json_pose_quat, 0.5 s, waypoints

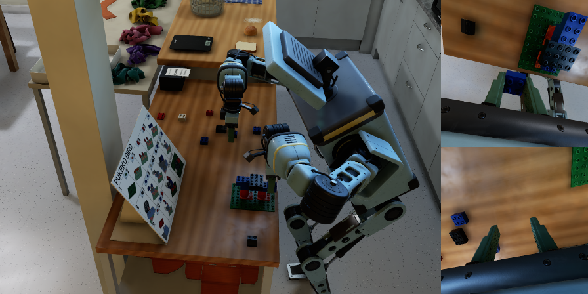R 423 -132 126, 0 0 -100, 21 98 0, 52. L 338 184 143, 0 1 -100, -21 -98 -1, 30. Base. Camera 656 1233 1164, -11 -77 -62, -99 13 1
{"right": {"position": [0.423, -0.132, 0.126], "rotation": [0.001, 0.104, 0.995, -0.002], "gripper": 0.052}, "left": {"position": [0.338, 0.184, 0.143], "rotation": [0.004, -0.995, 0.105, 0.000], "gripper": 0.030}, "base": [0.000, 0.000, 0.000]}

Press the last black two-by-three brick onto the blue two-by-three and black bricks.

{"right": {"position": [0.432, -0.251, 0.100], "rotation": [-0.004, 0.108, 0.994, -0.004]}, "left": {"position": [0.326, 0.115, 0.131], "rotation": [0.002, -0.995, 0.105, 0.000], "gripper": 0.000}, "base": [0.000, 0.000, -0.001]}
